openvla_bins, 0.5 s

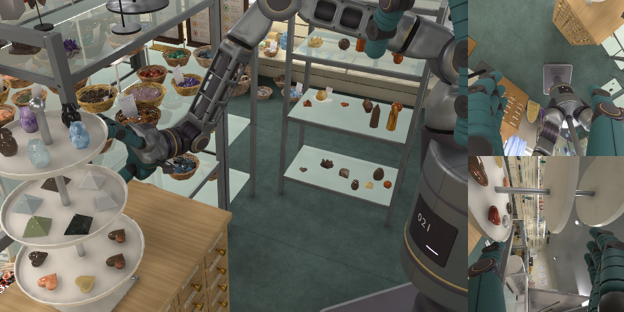R -362 30 1075, -71 25 -66, 14 -87 -48, 202, tips 0 -119 232, 37 117 235, 0 117 235, -37 117 235. L 251 -105 584, 1 81 58, -31 -55 77, 202, tips 0 120 232, 37 -117 234, 0 -117 234, -37 -117 234. Camera 889, -1 -81 -58

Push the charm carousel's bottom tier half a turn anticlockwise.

127 128 128 128 128 128 255 128 128 128 128 128 128 128 128 128 128 128 128 128 128 128 128 128 128 255 128 128 128 128 128 128 128 128 128 128 128 128
